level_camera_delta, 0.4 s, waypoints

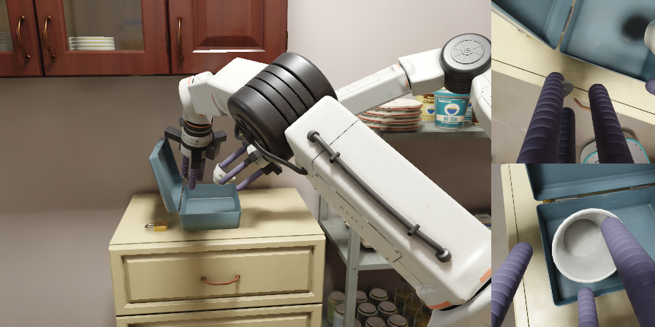R -48 335 1052, -76 64 15, -37 -60 71, 72. L -135 310 966, -17 89 42, 80 -12 58, 27. Camera 475, 0 27 96, 100 1 0

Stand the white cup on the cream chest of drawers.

R581526568481543469496 L525562592504503503495
